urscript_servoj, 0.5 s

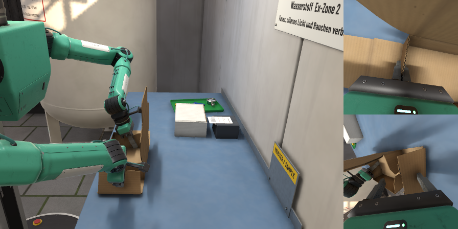R joints 80 60 -111 114 -66 33 -150, 469 -167 85, -1 70 -72, -2 -72 -70, 91. L joints 72 37 -109 120 39 -73 96, 482 122 18, 37 0 -93, 0 -100 0, 2. Torso joints 681. Base. Camera 619 -969 647, 2 92 -40, 100 -2 2
servoj([1.3894, 1.0512, -1.9374, 1.9940, -1.1559, 0.5714, -2.6131]) # right
rq_move(45) # right
servoj([1.2567, 0.6418, -1.9037, 2.0877, 0.6751, -1.2822, 1.6813]) # left
rq_move(249) # left
set_torso([0.681])
set_base([0.000, 0.000, 0.0000])

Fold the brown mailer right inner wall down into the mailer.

servoj([1.4150, 0.9528, -1.9579, 2.0178, -1.2587, 0.5023, -2.4407]) # right
rq_move(96) # right
servoj([1.2496, 0.6435, -1.9060, 2.0802, 0.6660, -1.2683, 1.6819]) # left
rq_move(255) # left
set_base([0.000, 0.000, 0.0002])
